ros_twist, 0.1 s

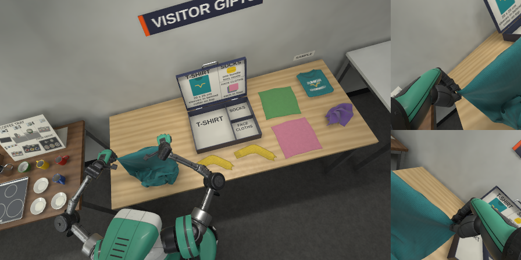R 588 -161 1091, 16 3 -99, 98 12 17, 0, tips 15 36 125, 21 50 125, 4 52 126, -12 47 122, -28 49 109. L 587 148 1092, 18 -3 -98, -97 15 -18, 0, tips 14 -39 125, 21 -51 126, 4 -44 124, -12 -47 122, -28 -49 109. Base. Camera -22 -414 2270, 48 4 -87, -21 -97 -16

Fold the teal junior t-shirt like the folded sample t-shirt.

right_twist: {linear: {x: -0.020, y: 0.004, z: 0.038}, angular: {x: 0.00, y: 0.00, z: 0.00}}
right_gripper: {position: 0.000}
right_thumb: {thumb_x: 0.000, thumb_y: 0.000, thumb_z: 0.000}
right_index: {index_x: 0.000, index_y: 0.000, index_z: 0.000}
right_middle: {middle_x: 0.000, middle_y: 0.000, middle_z: 0.000}
right_ring: {ring_x: 0.000, ring_y: 0.000, ring_z: 0.000}
right_little: {little_x: 0.000, little_y: 0.000, little_z: 0.000}
left_twist: {linear: {x: -0.020, y: -0.002, z: 0.038}, angular: {x: 0.00, y: 0.00, z: 0.00}}
left_gripper: {position: 0.000}
left_thumb: {thumb_x: 0.000, thumb_y: 0.000, thumb_z: 0.000}
left_index: {index_x: 0.000, index_y: 0.000, index_z: 0.000}
left_middle: {middle_x: 0.000, middle_y: 0.000, middle_z: 0.000}
left_ring: {ring_x: 0.000, ring_y: 0.000, ring_z: 0.000}
left_little: {little_x: 0.000, little_y: 0.000, little_z: 0.000}
cmd_vel: {linear: {x: 0.000, y: 0.000}, angular: {z: 0.00}}
